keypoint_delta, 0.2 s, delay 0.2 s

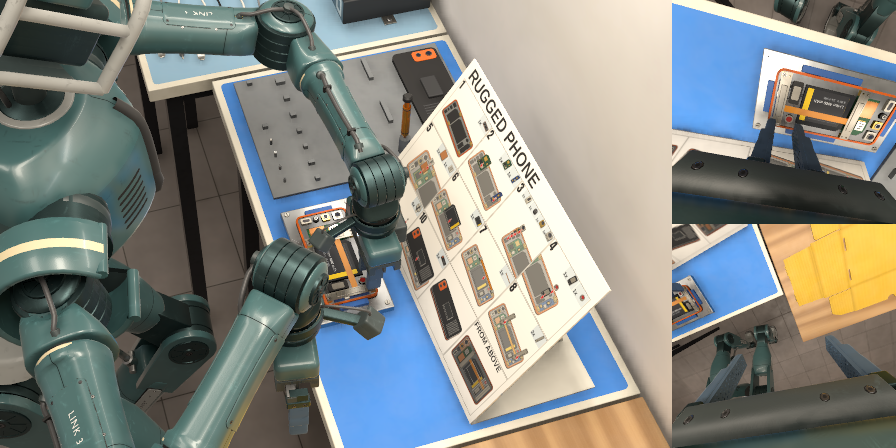R -23 1107 624, 0 100 0, 14 0 -99, 110. L 82 1314 920, 0 100 0, -29 0 96, 24. Base. Camera 1360, 2 79 61, 100 -2 0

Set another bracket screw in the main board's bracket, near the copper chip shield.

R500500500 L453499579500500501501500501
